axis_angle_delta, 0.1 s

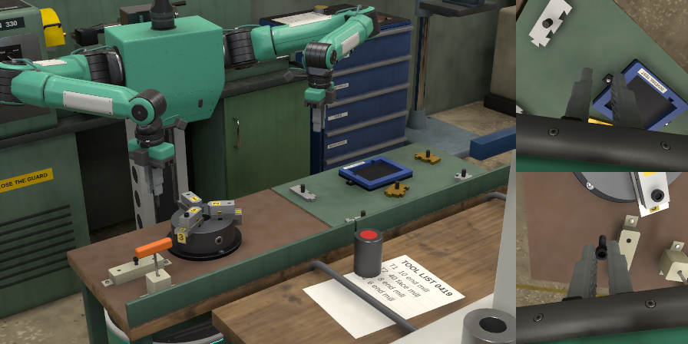R 645 -258 176, 1 0 -100, 90 44 1, 12. L 501 292 183, -1 0 -100, -59 81 0, 20. Camera 2175 -732 937, -82 40 -42, 45 89 -3

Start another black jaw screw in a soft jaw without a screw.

right position: -1.6 2.8 0.0; rotation: 0.00 0.01 1.00 26.2; gripper: 0.9
left position: 0.0 0.0 0.0
